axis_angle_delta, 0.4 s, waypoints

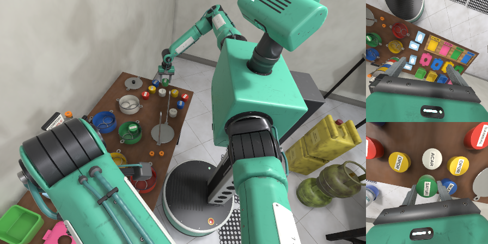R 379 -587 841, 0 1 -100, 98 22 1, 52. L 427 401 1314, 1 1 -100, 0 100 1, 110. Base. Camera 303 505 1747, -7 -62 -78, -99 -6 13

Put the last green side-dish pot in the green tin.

right position: 3.4 9.9 4.0; rotation: -0.01 0.01 -1.00 5.1; gripper: 4.5
left position: 0.0 0.1 0.0; rotation: -0.60 -0.80 -0.01 0.1
base: 0.0 0.0 0.0
